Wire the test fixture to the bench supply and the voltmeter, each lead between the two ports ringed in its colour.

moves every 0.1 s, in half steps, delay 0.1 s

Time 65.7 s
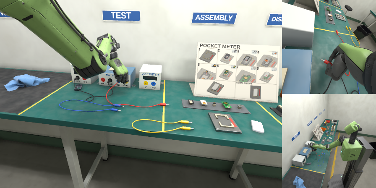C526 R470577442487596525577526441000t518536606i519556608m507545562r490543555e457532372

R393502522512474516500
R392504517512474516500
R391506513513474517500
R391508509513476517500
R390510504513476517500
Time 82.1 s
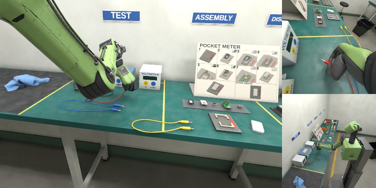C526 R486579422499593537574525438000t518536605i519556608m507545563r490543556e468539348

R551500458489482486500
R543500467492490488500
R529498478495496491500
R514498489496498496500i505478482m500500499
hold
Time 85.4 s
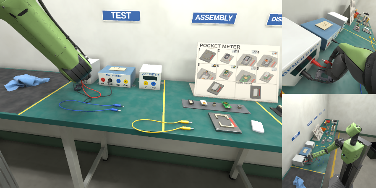C526 R417579451488595527599511504000t519536606i519556608m507545562r490543556e441538378

hold
hold
R510494498502502498500
R524490496501502494500
R543490488500506488500
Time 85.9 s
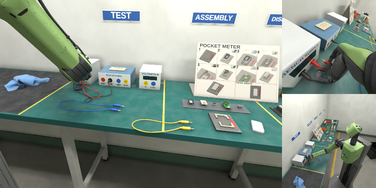C526 R418578451489595528599510503000t519536606i519556608m507545562r490543556e441537378

R558494481499508484500
R571502475497512482500
R576512470492516481500
R566522474491516483500
R551524480490514488500
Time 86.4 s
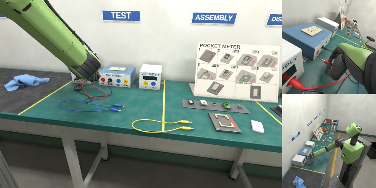C526 R435579445506597525600496493000t519536606i519555608m507545562r490543556e450534376

R535522490492510491500
R520514498495506495500
R508506501498504498500
hold
hold
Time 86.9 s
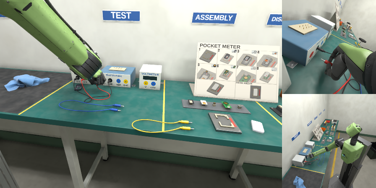C526 R442583443512597519599490487000t519536606i519555608m507545562r490543556e451534376

hold
hold
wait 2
R501500506
R502500512t501520489i505478480
R504500520498498500500
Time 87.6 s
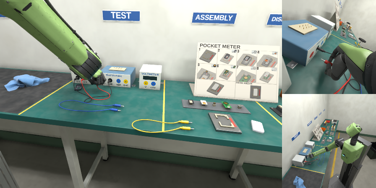C526 R442583444512597519599490487000t519536606i519555608m507545562r490543556e450534376

R502500524
R503500528498500502500
R505500528
R505500526
R504500522
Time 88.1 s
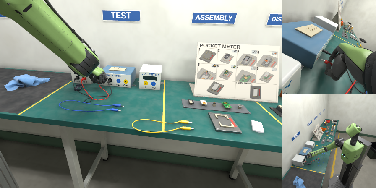C526 R443583450511598518599491487000t518536606i519555608m507545562r490543556e448533380

R503498516500498502500
R502498512
R501500508
R499500506
hold
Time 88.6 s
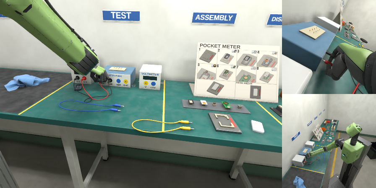C526 R444583454510598518599492488000t518536606i519555608m507545562r490543556e446532382

hold
R501500506
R499498508
R500498510
R499500514500500502500
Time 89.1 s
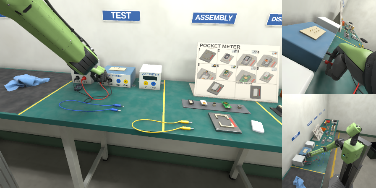C526 R444583454510598518599492488000t517536606i519556608m507545562r490543556e446532382

R498500521
R498500521500500502500
R496496521
R494498523501498504500
R494500525t504521485i505479483
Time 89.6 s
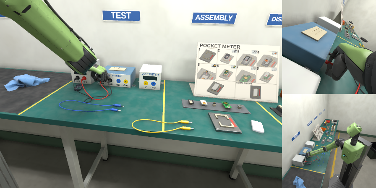C526 R444583456509598518599494487000t516536606i519556608m507545562r490543556e445532384

R496498523
R495498517
hold
hold
R499504504500500500500
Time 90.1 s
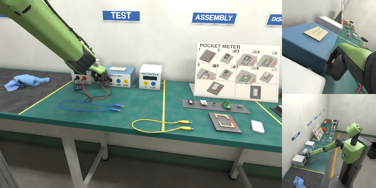C526 R444583457508598518599494487000t516537605i518557608m507545562r490543556e444531385

hold
hold
R497502507
R498502502500500500500
hold
hold
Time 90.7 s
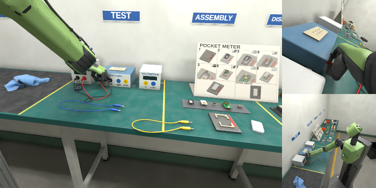C526 R444583457508598518599494487000t517537605i519557608m507545562r490543556e444531385

hold
hold
R498502502500500500500
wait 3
R497500509498498500500t502513493i503486491
R495498515498496502500t500502499i500497499
Rt500499500i500501500
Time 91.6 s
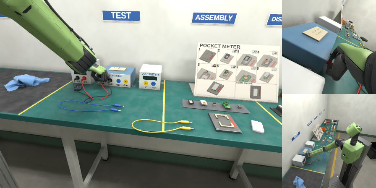C526 R444583457509598518599494486000t516537605i519557608m507545562r490543556e444531385

R496500511t501497500i500501500
R498502502500500500500t501495500i500502499
R499500494500500498500t500493500i499505499m500500502r500499502
R500496490t500493502i499507499m500499506r500499505
R500490488500500498500t500495501i499507499m500498507r500499505
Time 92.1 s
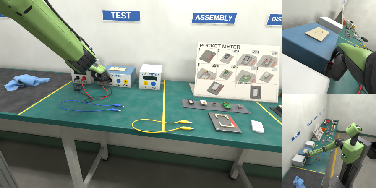C526 R443583458508598518599494488008t517531605i518563608m507545563r490542557e444531385

R498480488501500496500i500503500m500499507r500499506
R495470485t501499500i500499500m500500506r500499505
R491464481503498495500r500499504
R488462480503496495500
R489470484504496497500r500500501
